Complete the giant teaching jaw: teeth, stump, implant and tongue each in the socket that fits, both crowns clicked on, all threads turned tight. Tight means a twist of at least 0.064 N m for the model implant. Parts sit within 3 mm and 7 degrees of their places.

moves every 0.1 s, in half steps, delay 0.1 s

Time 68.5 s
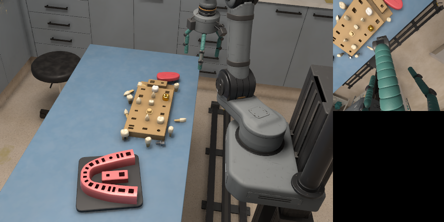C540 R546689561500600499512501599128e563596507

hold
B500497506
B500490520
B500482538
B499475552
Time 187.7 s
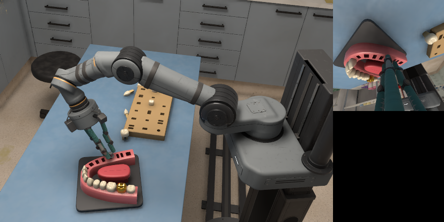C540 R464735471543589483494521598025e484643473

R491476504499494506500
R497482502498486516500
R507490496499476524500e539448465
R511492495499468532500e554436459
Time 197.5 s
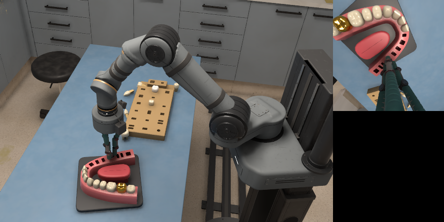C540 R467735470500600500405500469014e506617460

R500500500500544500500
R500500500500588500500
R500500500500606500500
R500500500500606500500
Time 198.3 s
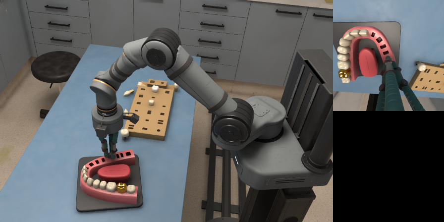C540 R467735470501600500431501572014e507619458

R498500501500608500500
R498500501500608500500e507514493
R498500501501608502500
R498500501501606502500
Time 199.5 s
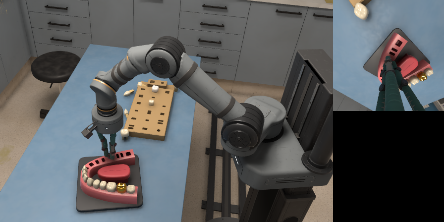C540 R467735470501600500600499494014e510624456

R498500501501606502500e508510494
R498500501501608502500
R498500501501608502500
R498500501501606502500
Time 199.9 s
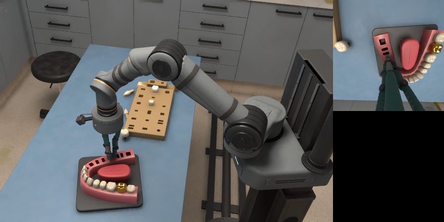C540 R467736470501600500566499425014e511626455

R498500501501606502500
R498498501500600500500
R498498501500564500500
hold
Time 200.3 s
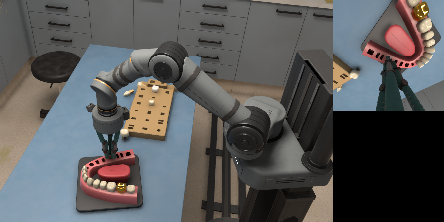C540 R467736470501600500495500400014e512627455

hold
hold
R498498501501500502510
hold
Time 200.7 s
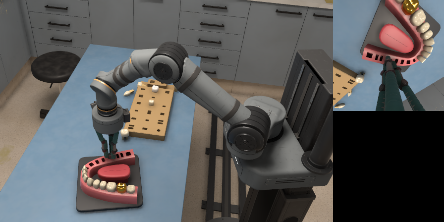C540 R467736470501600500484500401014e512627455

hold
hold
R502502499
hold
R502500499499476498500
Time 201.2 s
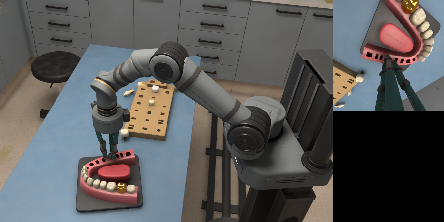C540 R466735470500600500484500401024e512627455

R500500500501434497500e499504498
R500500500502402499500
R501500497500392500500
R500500500500392500500
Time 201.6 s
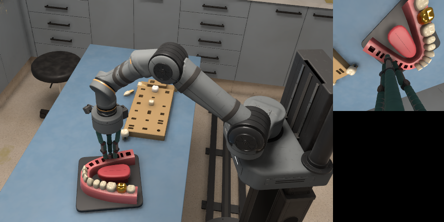C540 R466735470501600500526500403024e512627454

R500500500500392500500
R500500500500390500500
R500500500499392498500
R500500500499392498500
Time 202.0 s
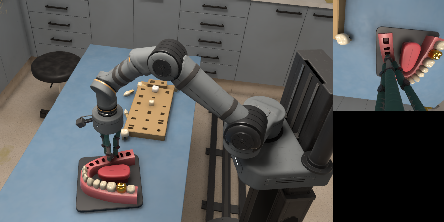C540 R466735470500600500588500452024e511625455

R498500501500392500500
R500500500500392500500
R502500499500390500500
R500500500500392500500e497500502
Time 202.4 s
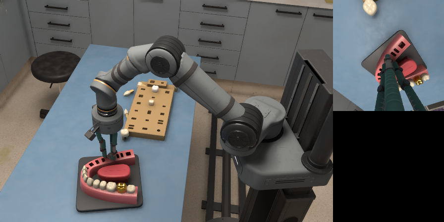C540 R466735470500600500595500530024e510623456

R499500503499394498500
R502500499499394498500
R500502500500394500500
R500500500500392500500
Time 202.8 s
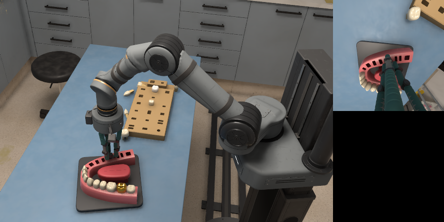C540 R467735470501600500545500589024e509622457

R500500500500392500500
R500500500500392500500
R500500500502390499500
R500500500502392499500
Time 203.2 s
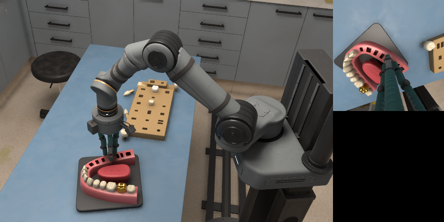C540 R467736470500600500467500594024e507620458

R500500500499392498500e498498504
R500500500499392498500
R500500500500392500500
R500500500500392500500
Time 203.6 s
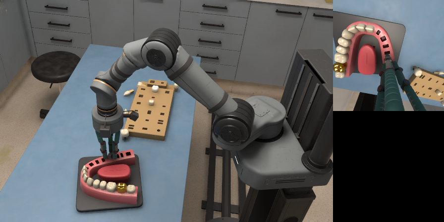C540 R466735470501600500409501542024e506619459

R500500500500392500500
R500500500500418500500
R500500500500460500500
hold
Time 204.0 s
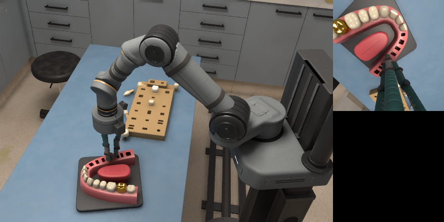C540 R466735470500600500405500470024e505618460

hold
R500500500500500500476
hold
hold
